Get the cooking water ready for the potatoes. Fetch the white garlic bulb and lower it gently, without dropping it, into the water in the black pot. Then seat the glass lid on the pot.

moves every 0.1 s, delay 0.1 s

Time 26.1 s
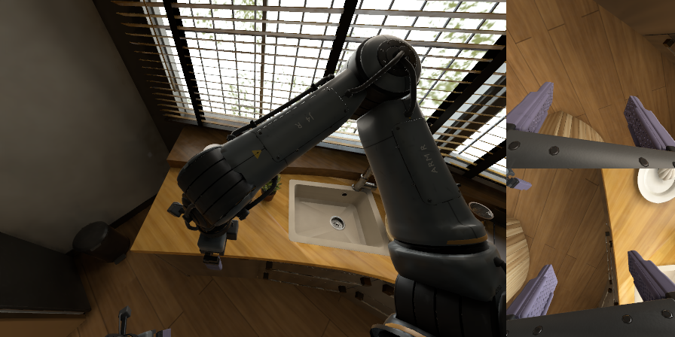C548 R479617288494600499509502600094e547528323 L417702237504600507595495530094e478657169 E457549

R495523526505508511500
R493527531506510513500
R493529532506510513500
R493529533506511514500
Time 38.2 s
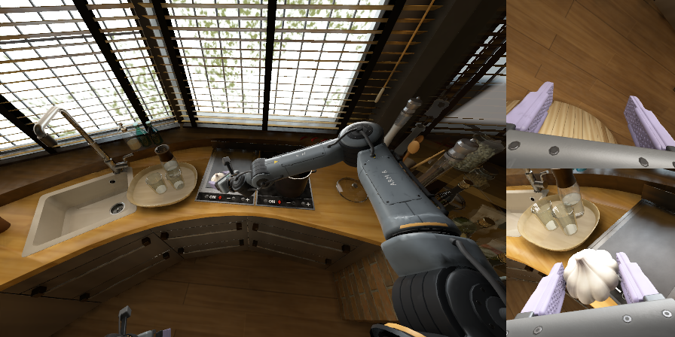C548 R460651369440558556568500573066e571573338 L417702237504600507595495530094e478657169 E457549

hold
hold
R512500507499503500500
R525499514498506499500
R536499520498508499500
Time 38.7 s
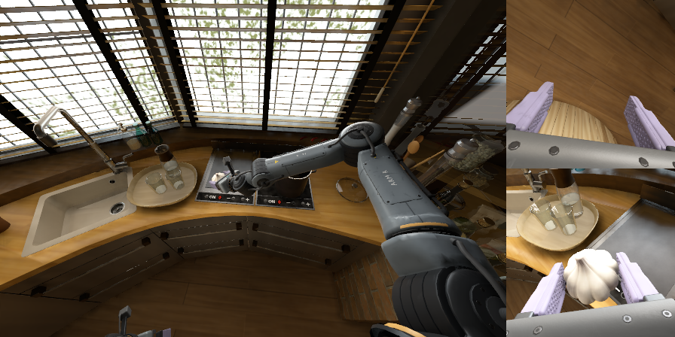C548 R462651371441558557569500572066e572573338 L417702237504600507595495530094e478657169 E457549

R542499523498510499500
R546499523497511498500
R547498523497511498500e528495495
R548499521497511499500e528495492
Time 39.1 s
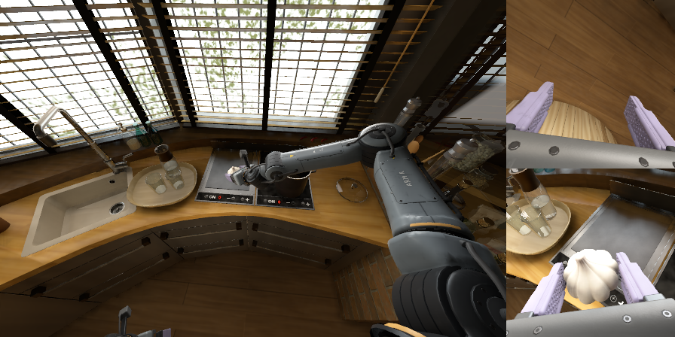C548 R481651380451561562579501561066e584573336 L417702237504600507595494530094e478657169 E457549

R549500518497511499500
R551500516497511498500
R551499515497511498500
R551499513497512498500
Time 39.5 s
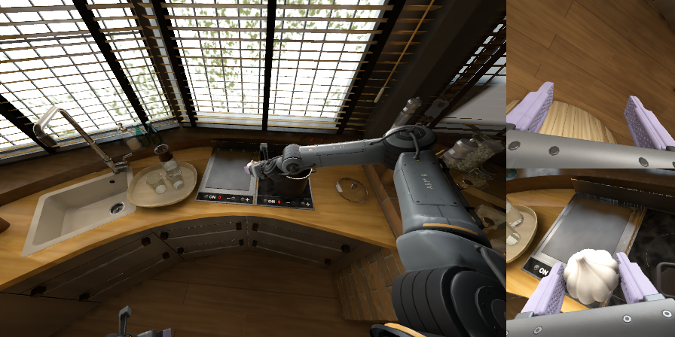C548 R503650389463565566588502547066e598572332 L417702237504600507595494530094e478657169 E457549

R551499510497512498500
R551499508497512499500
R552499507497511499500
R552499504497511498500
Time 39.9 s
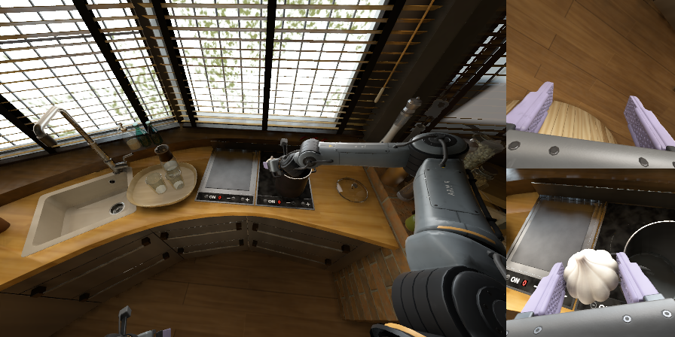C548 R529650394479570569596502528066e614573324 L417702237504600507595494530094e478657169 E457549

R550499502496511498500
R544499501497510498500
R538500500498509499500
R527500500498507499500
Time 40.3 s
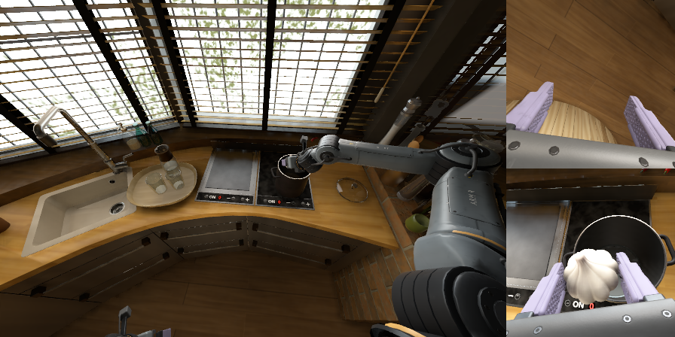C548 R548649395490573568599501514066e621574318 L417702237504600507595494530094e478657169 E457549

R518500500499504499500
R509499500
R503500499500501500500
R500500500
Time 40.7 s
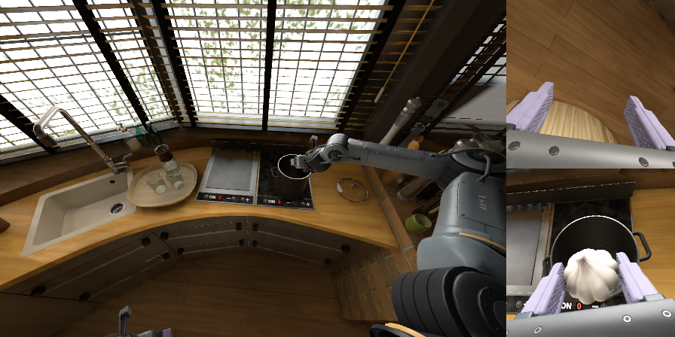C548 R557649395495574567600500507066e624574315 L417702237504600507595495530094e478657169 E457549

hold
hold
hold
R499504504495500500500
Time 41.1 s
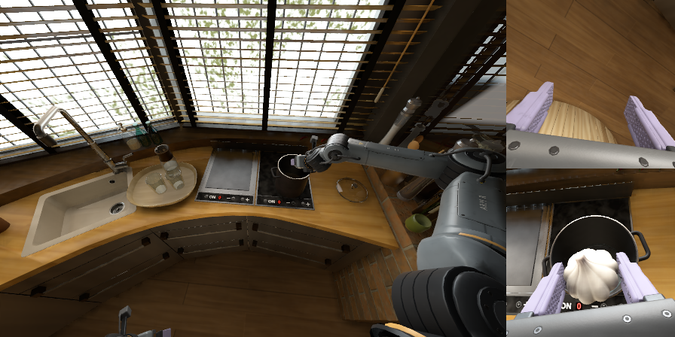C548 R557649395496574567600500506066e624574315 L417702237504600507595495530094e478657169 E457549

R499508509490500499500
R499509513487500499500
R499511515485500499500
R499511515485500499500e471492521
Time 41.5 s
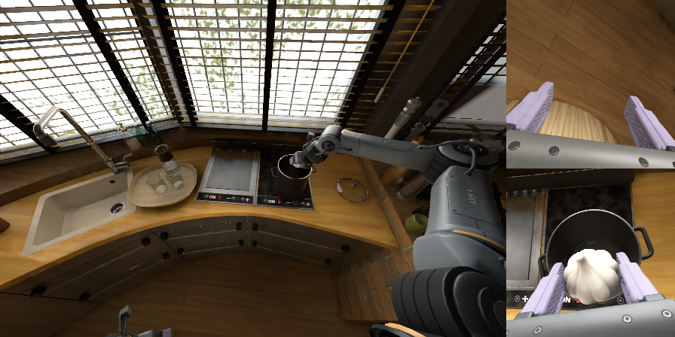C548 R556653399496584554600500507066e619573320 L417702237504600507595495530094e478657169 E457549

R499511514485500499500e468491521
R499512515484500499500
R500516513485500499500
R499524509489500499500
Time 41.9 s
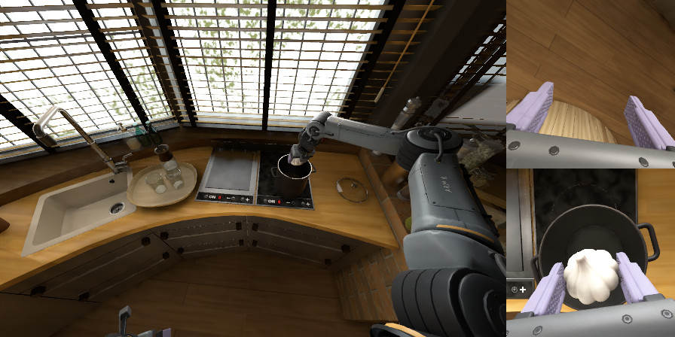C548 R556659406498595532600500507066e604570329 L417701237504600507595495530094e478657169 E457549

R500533505494500499500
R500537502
R500537501500500500500
R500537500
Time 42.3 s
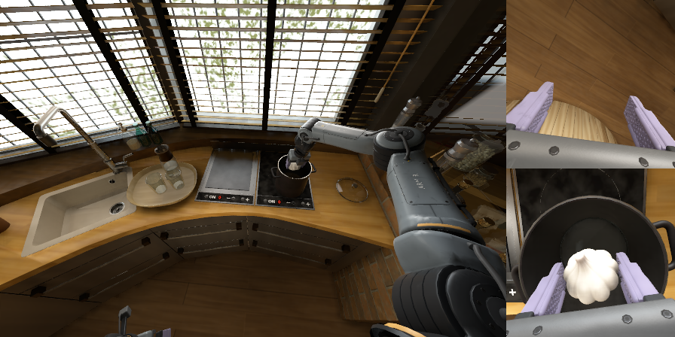C548 R556674408499597524600500507066e592574334 L417701237504600507595495530094e478657169 E457549

R500537500
R500537500
R500537500
R500533500
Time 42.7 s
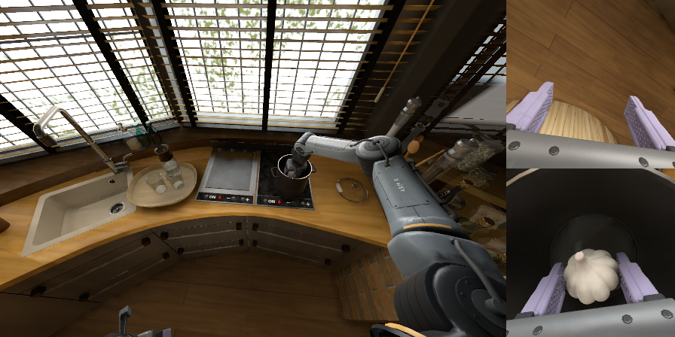C548 R556690408499597524600500507066e586582335 L417701237504600507595495530094e478657169 E457549

R500528500
R501521500500500500500
R500516500
R500513500
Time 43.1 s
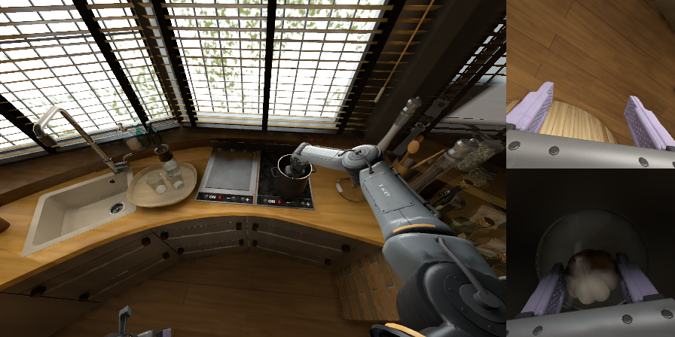C548 R556702408499597524600500507066e580590335 L417701237504600507595495530094e478657169 E457549

R500512500
R501511500
R500510500
R500507500
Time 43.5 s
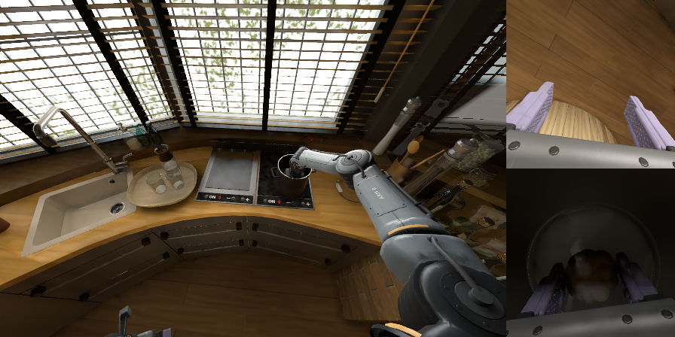C548 R556707408499597524600500507066e577594334 L417701237504600507595495530094e478657169 E457549

hold
hold
R500502500500500500516
hold
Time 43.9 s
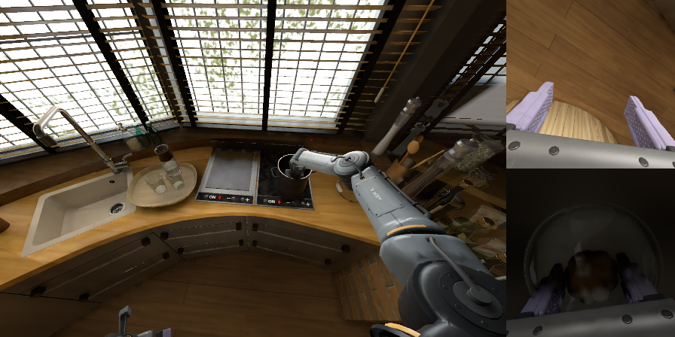C548 R556708408499597524600500507066e576595334 L417702237504600507595495530094e478657169 E457549

hold
hold
hold
hold
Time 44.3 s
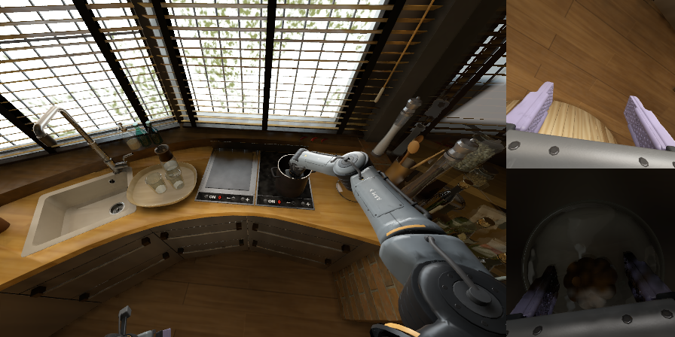C548 R556709408499597524600500507082e576596334 L417701237504600507595495530094e478657169 E457549

hold
R500485500
R500470500
R501459502501500500500e522470503
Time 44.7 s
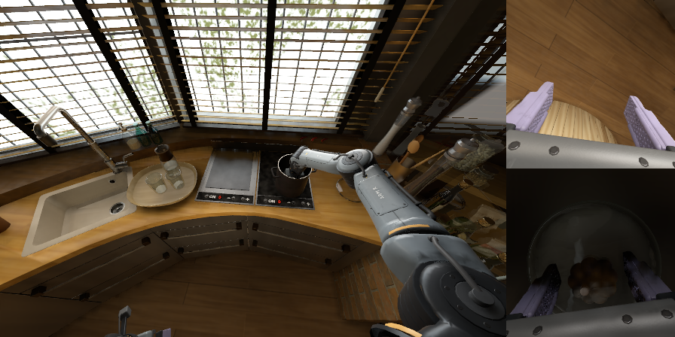C548 R556704408499597524600500507082e578594334 L417701237504600507595495530094e478657169 E457549

R500455501502500500500e524469501
R500452501505500500500e529469497
R501452502508500501500
R501452502509500501500
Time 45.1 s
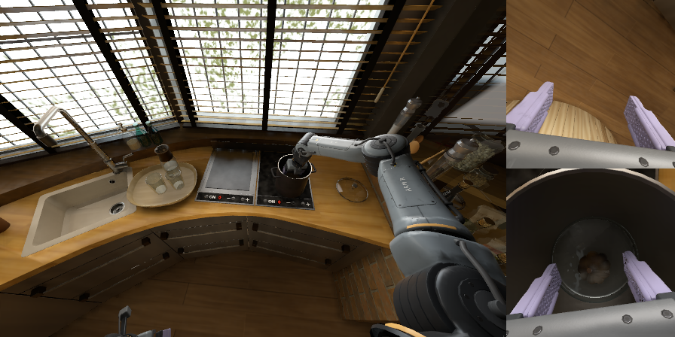C548 R556684408498595530600500507082e589580334 L417702237504600507595495530094e478657169 E457549

R500452502510500500500
R503452502511501500500
R511456500512502501500
R528470495511503500500
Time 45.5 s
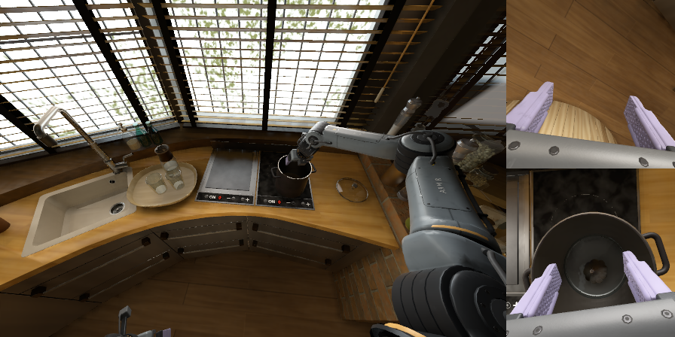C548 R557662409498589546600500506082e604573329 L417702237504600507595495530094e478657169 E457549

R544486490509505499500
R551497487508507499500
R552502486507507499500
R552505486507507499500
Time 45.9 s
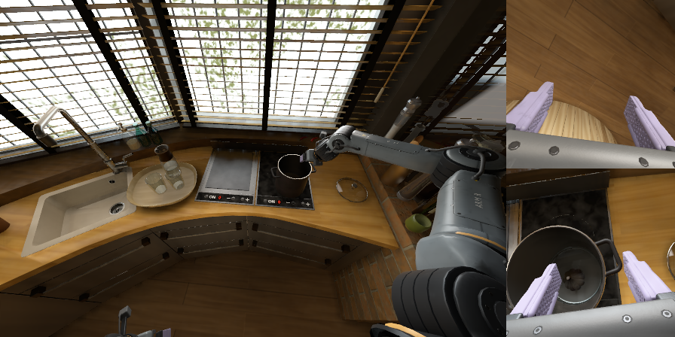C548 R576656404503582558600498497082e623574316 L417702237504600507595494530094e478657169 E457549

R553506486507507499500e530509463
R552507485507506499500
R551510485507506499500
R550514486506507499500
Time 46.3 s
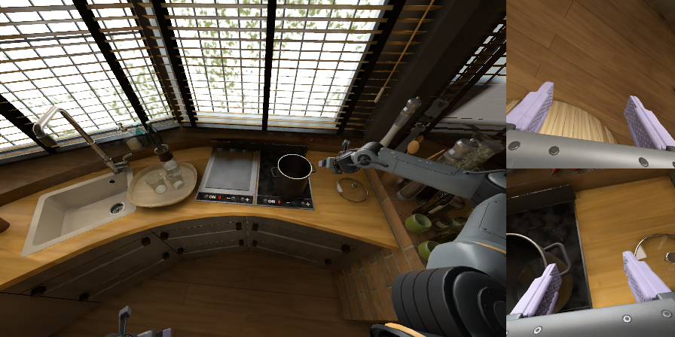C548 R600659398510575565599498487082e637577300 L417701237504600507595494530094e478657169 E457549

R549516487506507499500e515503472
R548520487507506499500e512504475
R546524486506506500500
R544527487506506499500
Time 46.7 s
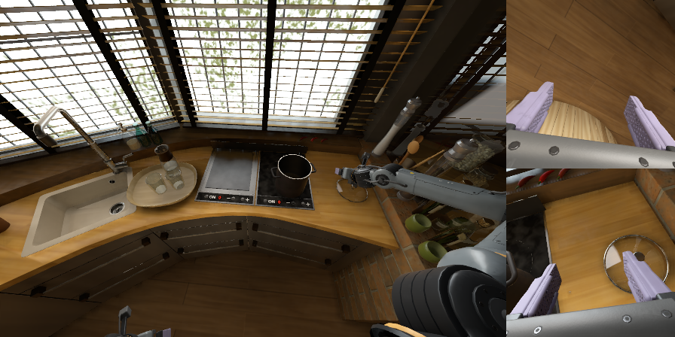C548 R622668392519568571597498476082e643578288 L417702237504600507595495530094e478657169 E457549

R542528489506505499500e501502497
R537527489505504499500
R531523490504504499500e496501509
R522517494503503500500e493495516
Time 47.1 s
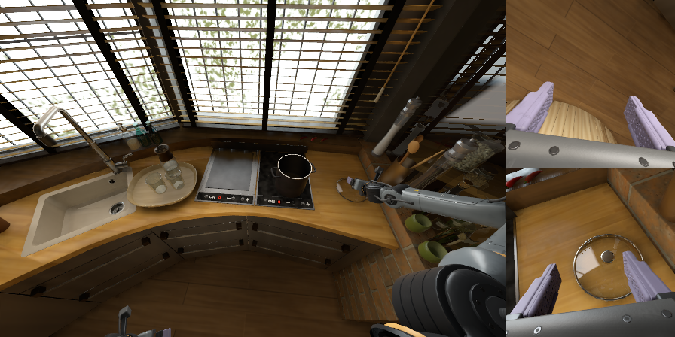C548 R639679387525562574595499469082e644579287 L417701237504600507595495530094e478657169 E457549

R514511496502502500500e493495516
R507506498e496497508
R502502499e498498504
Re500500500
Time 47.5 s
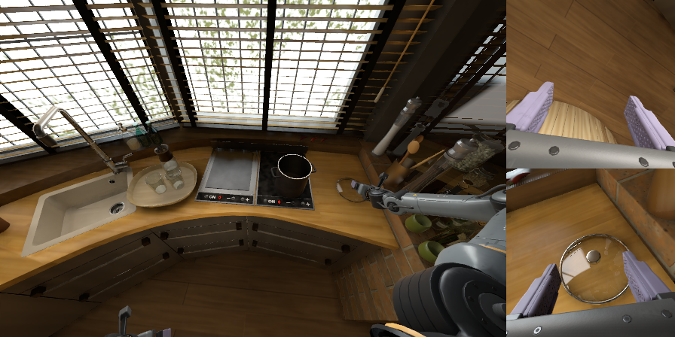C548 R645683385527560575594500467082e641577292 L417701237504600507595495530094e478657169 E457549

hold
hold
R504511508500500500494e484496529
R507523516e466498555
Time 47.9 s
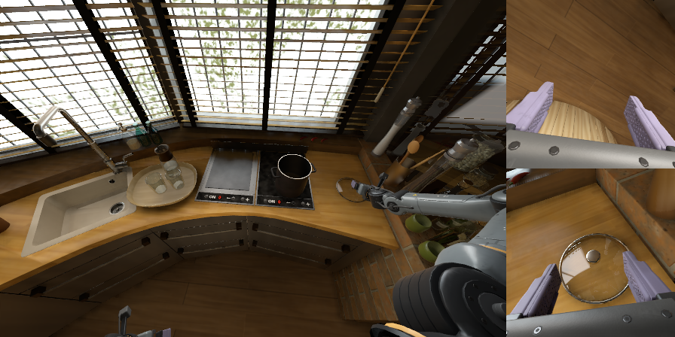C548 R645684386527560575594500466082e641577292 L417701237504600507595495530094e478657169 E457549

R506529522
R507533521
R507529518500501500494
R505523514e475527516
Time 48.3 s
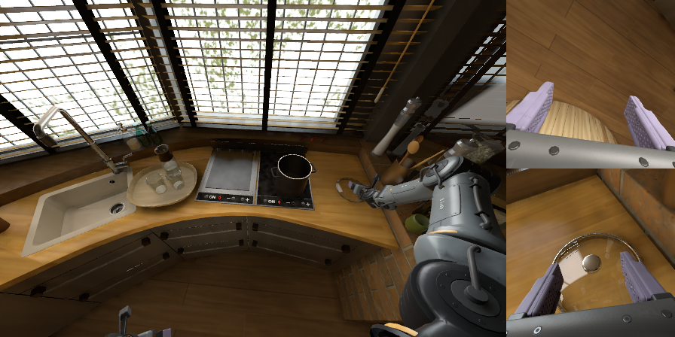C548 R649697395526560575594500467070e623581315 L417702237504600507595495530094e478657169 E457549

R505518512500500499494e485524505
R505515510e489522502
R503513509500501500496e490519501
R503511508e492517499
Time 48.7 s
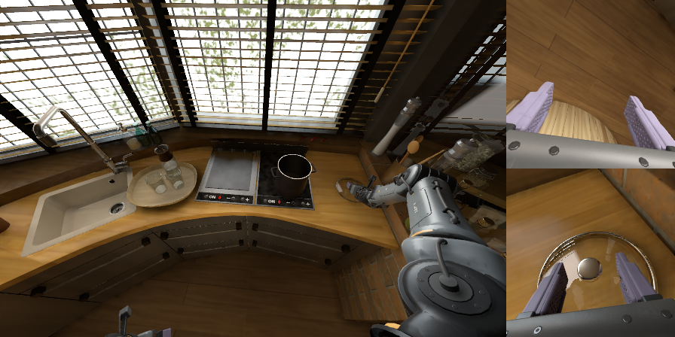C548 R650705400527560575594500467060e615593319 L417701237504600507595495530094e478657169 E457549

R502506504
hold
hold
hold
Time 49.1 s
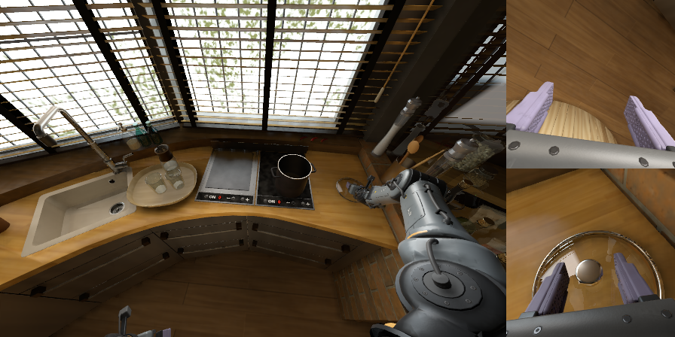C548 R651707402527560575594500466060e613598319 L417701237504600507595495530094e478657169 E457549

hold
R501500500500500500492
hold
hold
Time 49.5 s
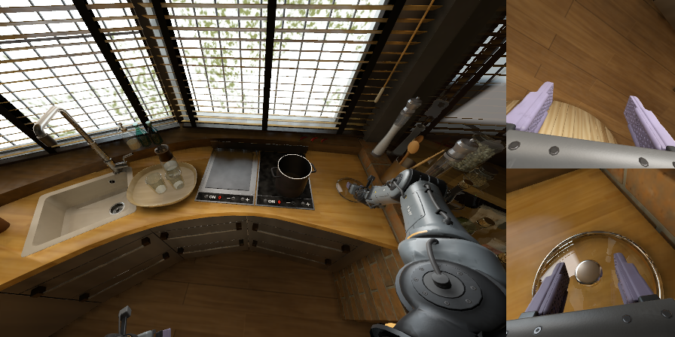C548 R651707402527560575594500466060e613598319 L417701237504600507595495530094e478657169 E457549

R499500500500500500492
hold
R500500500500500500492
hold
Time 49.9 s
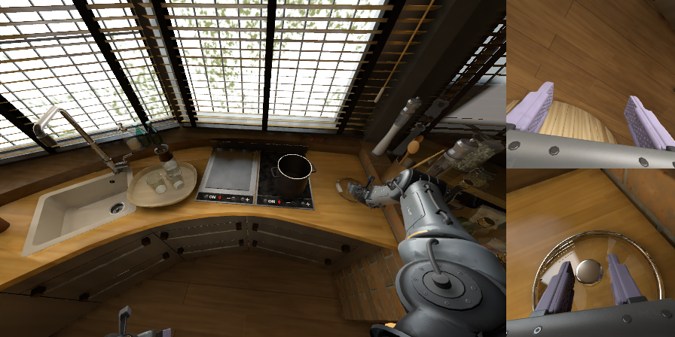C548 R651707402527560575594500466039e613598319 L417701237504600507595495530094e478657169 E457549

R500500500500500500492
hold
R500500500500500500492
hold
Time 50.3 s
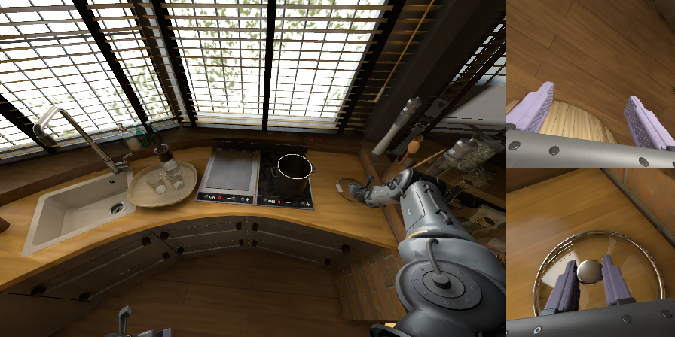C548 R651707402527560575594500466031e613598319 L417701237504600507595495530094e478657169 E457549

R500500500499500500492
hold
hold
R496488500
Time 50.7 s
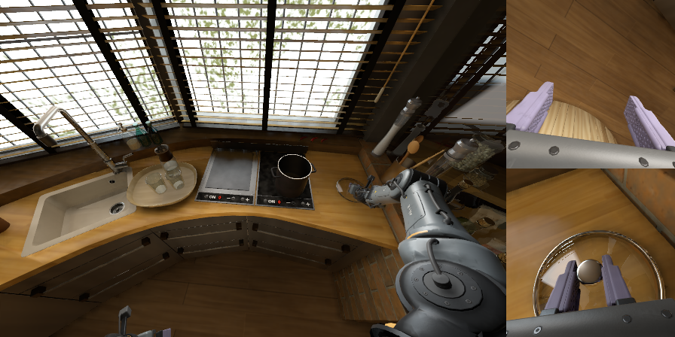C548 R651707402527560575594500466031e613598319 L417701237504600507595495530094e478657169 E457549

R490474501e521469494
R486462504501499500500e528463488
R481456504501497500500
R475455504500496500500
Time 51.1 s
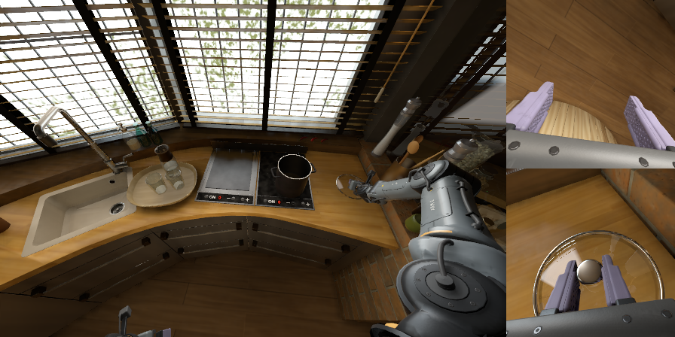C548 R646696402527561575594499467031e620587317 L417702237504600507595495530094e478657169 E457549

R471455505500495500500
R469455505501493501500
R468455504501493501500
R468455504501493500500
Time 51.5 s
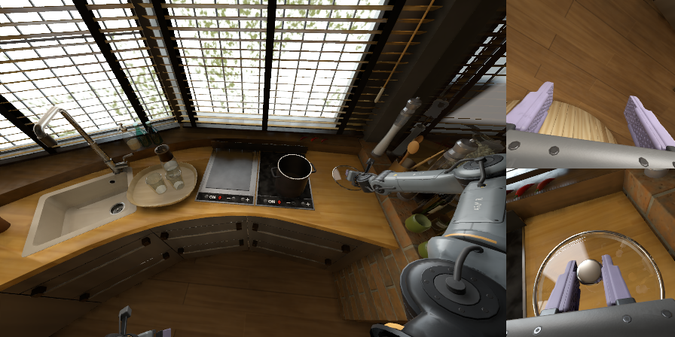C548 R633677403520561577597500475031e631572308 L417702237504600507595495530094e478657169 E457549

R467456505501492500500e514486480
R465458504501492500500
R462461504501493500500
R456469505500493500500
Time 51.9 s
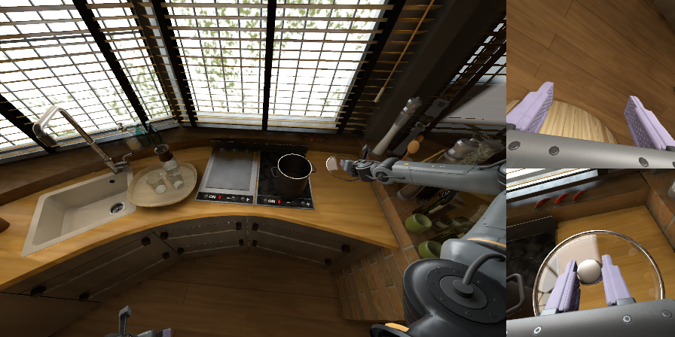C548 R618658404512561579599500486031e637565300 L417701237504600507595495530094e478657169 E457549

R451477506500492500500
R448487505501492500500
R448495504501493501500
R447500504500493501500
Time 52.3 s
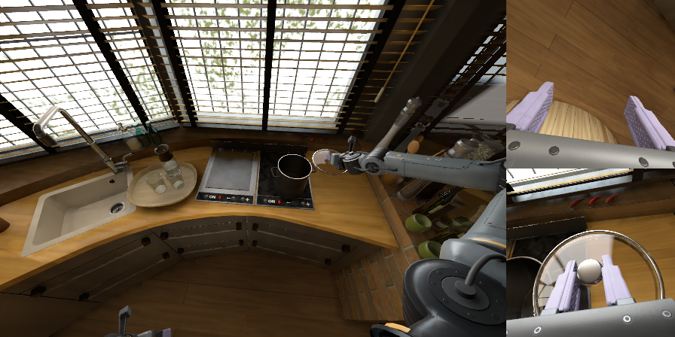C548 R596650406502560580600500497031e636564300 L417701237504600507595495530094e478657169 E457549

R447501504500493500500
R447502504500493500500
R449503504500493500500
R455502504501494500500
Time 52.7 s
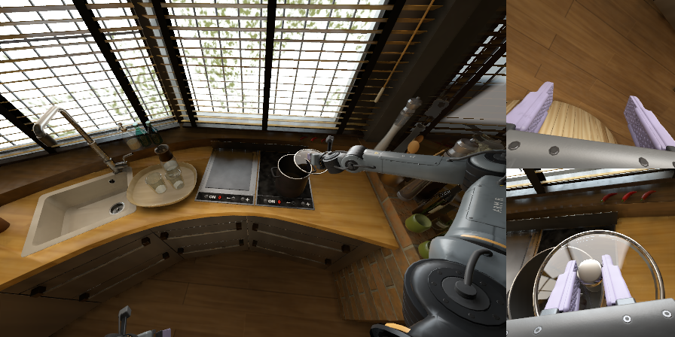C548 R572651408494561579600500508031e630570309 L417701237504600507595495530094e478657169 E457549

R462501503501495500500
R472500502500496501500
R481500501
R491500501500499500500
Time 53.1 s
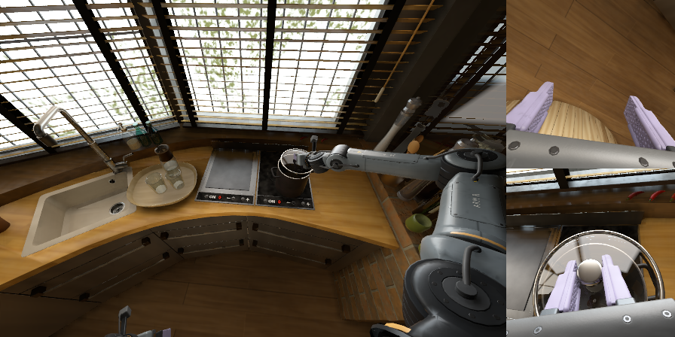C548 R557652409488560579599500515031e624574315 L417701237504600507595495530094e478657169 E457549

hold
hold
hold
R500507499
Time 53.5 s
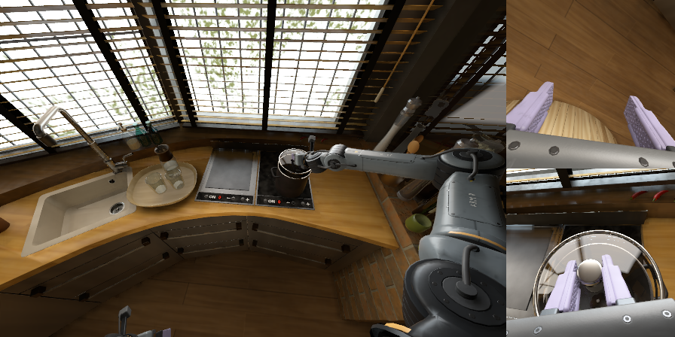C548 R556652409488561579599500515031e623575316 L417701237504600507595495530094e478657169 E457549

R500515499
R500516499
R501512499
R501510500
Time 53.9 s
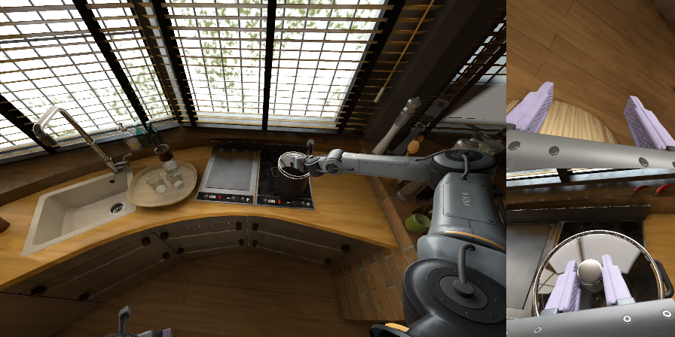C548 R556658408488560579599500515031e622577317 L417701237504600507595495530094e478657169 E457549

R500509500
R499505500
hold
hold
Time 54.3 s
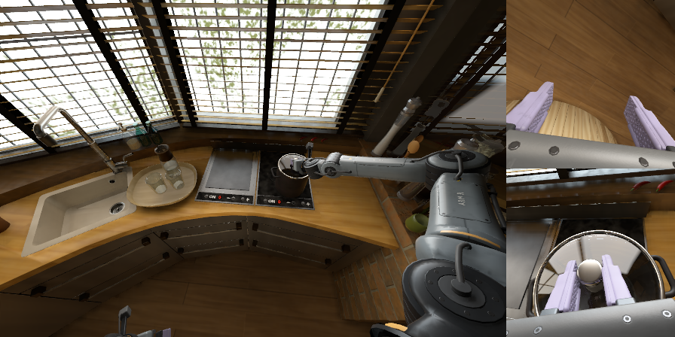C548 R556662408488561579599500515031e621578318 L417701237504600507595495530094e478657169 E457549

hold
R500500500500500500534
hold
hold
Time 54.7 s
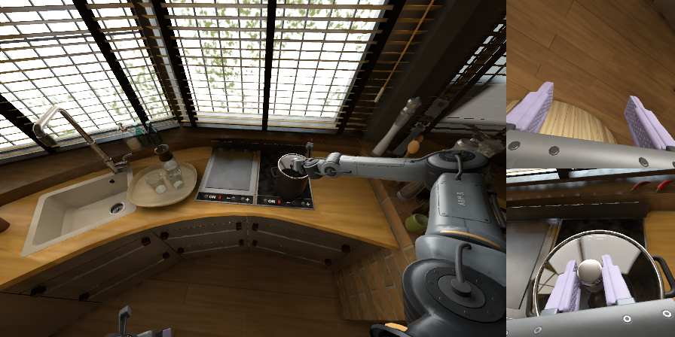C548 R556662408488561579599500515031e620578318 L417701237504600507595495530094e478657169 E457549

hold
hold
hold
hold
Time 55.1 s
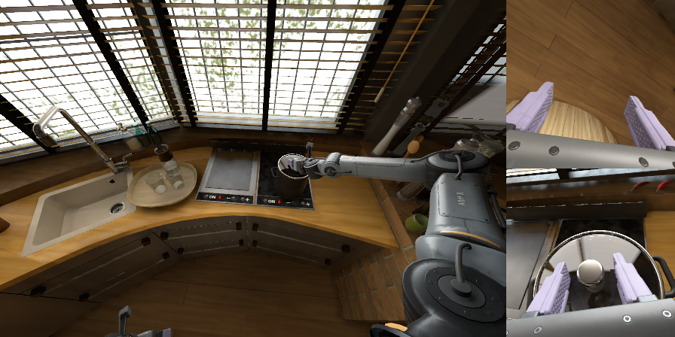C548 R556662408488560579599500515064e620578318 L417701237504600507595495530094e478657169 E457549

hold
hold
hold
hold
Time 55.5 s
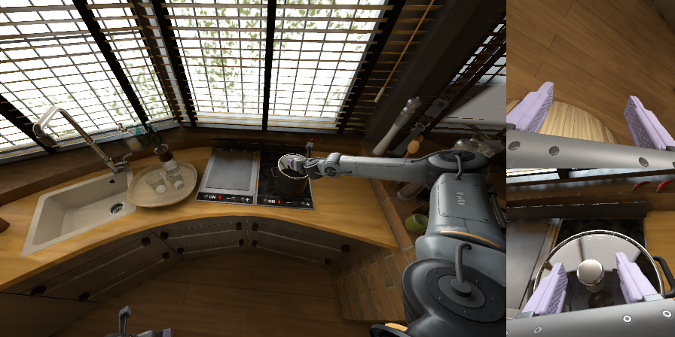C548 R556662408488561579599500515065e621578318 L417701237504600507595495530094e478657169 E457549

hold
R501495496
R502487488
R503478479
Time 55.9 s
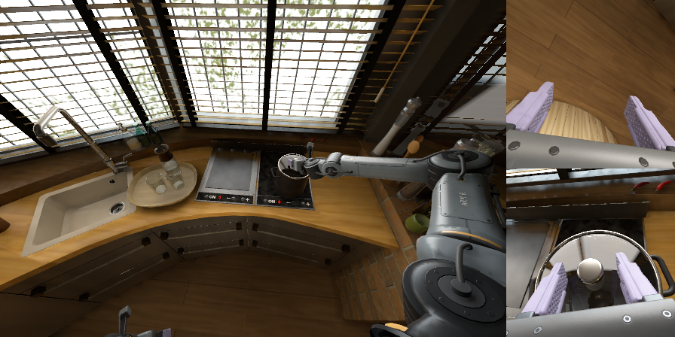C548 R556660407488560579599500515065e621577318 L417701237504600507595495530094e478657169 E457549

R504471472
R505467469
R505467469e520485477
R504469471e518490478
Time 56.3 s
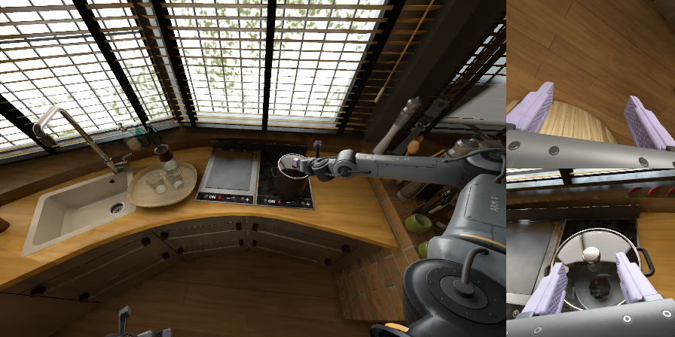C548 R558647394488560579599500516065e629570310 L417701237504600507595494530094e478657169 E457549

R503473475
R503480481
R502486487
R501491492
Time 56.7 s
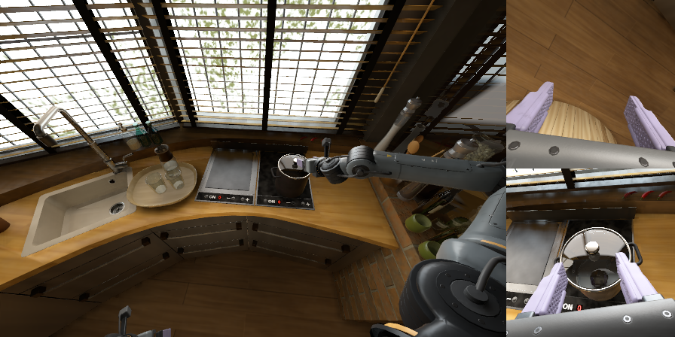C548 R560636384488560579599500516065e636566302 L417702237504600507595494530094e478657169 E457549

hold
R500500499
hold
R500500500
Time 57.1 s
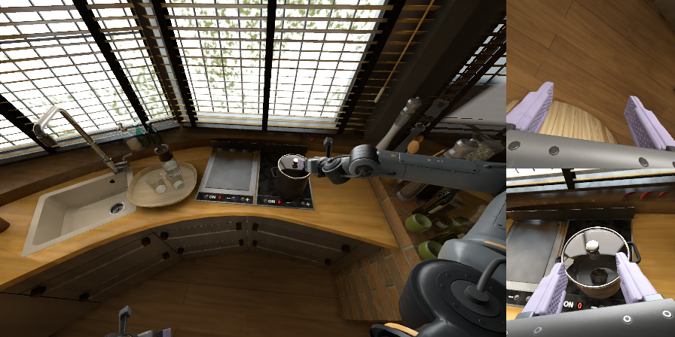C548 R560635383488560579599500515065e637565300 L417702237504600507595495530094e478657169 E457549

hold
hold
hold
hold
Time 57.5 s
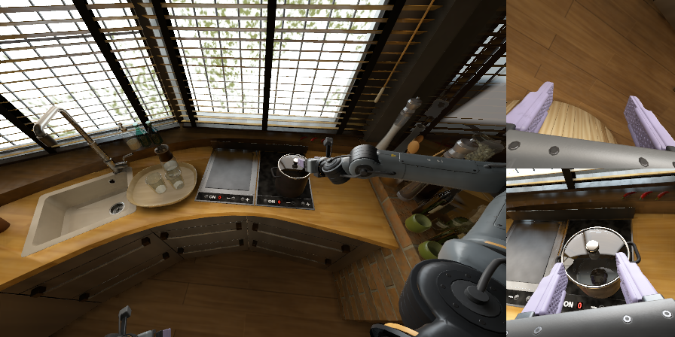C548 R560635383488561579599500515065e637565300 L417702237504600507595495530094e478657169 E457549

hold
hold
hold
hold
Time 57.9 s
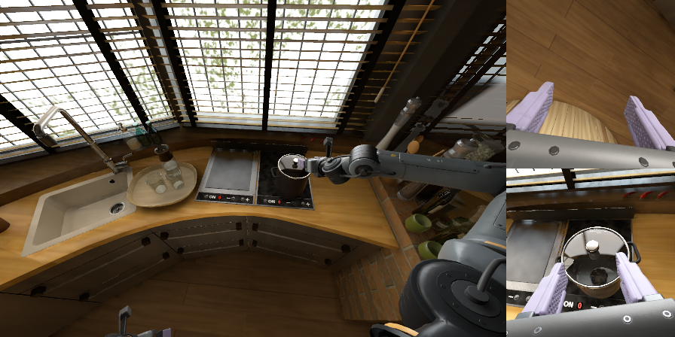C548 R560634383488560579599500515065e637565300 L417702237504600507595495530094e478657169 E457549

hold
hold
hold
hold
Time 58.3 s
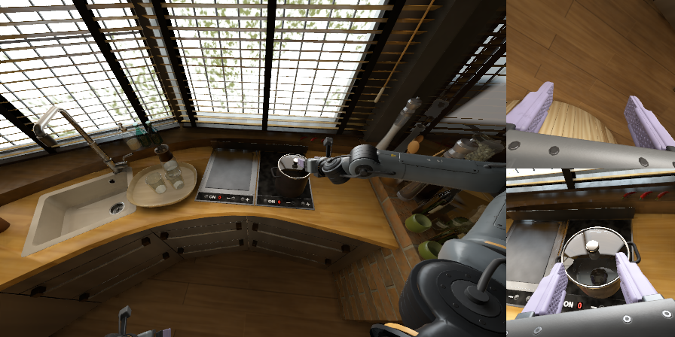C548 R560635383488560579599500515065e637565300 L417702237504600507595495530094e478657169 E457549

done
